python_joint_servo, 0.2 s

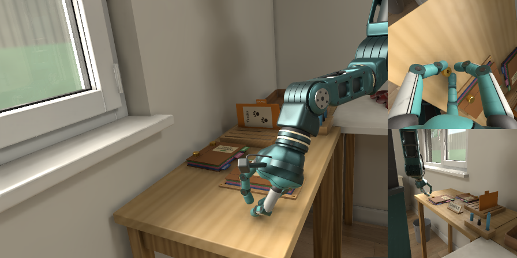R joints -38 14 75 6 -54 118, 482 239 25, 45 -27 -85, -7 -96 26, 18, tips 0 -20 152, 11 7 149, -16 10 152. Torso joints 772. Base. Camera 509 811 374, 14 -95 -28, -99 -11 -12
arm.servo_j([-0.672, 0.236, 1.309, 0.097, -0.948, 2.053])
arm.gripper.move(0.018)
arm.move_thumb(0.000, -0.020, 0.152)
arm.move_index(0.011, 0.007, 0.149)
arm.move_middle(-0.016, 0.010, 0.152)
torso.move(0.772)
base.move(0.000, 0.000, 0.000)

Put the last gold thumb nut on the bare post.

arm.servo_j([-0.584, 0.277, 1.289, 0.292, -1.045, 1.966])
arm.gripper.move(0.004)
arm.move_thumb(0.000, -0.016, 0.150)
arm.move_index(0.013, 0.007, 0.149)
arm.move_middle(-0.012, 0.007, 0.150)
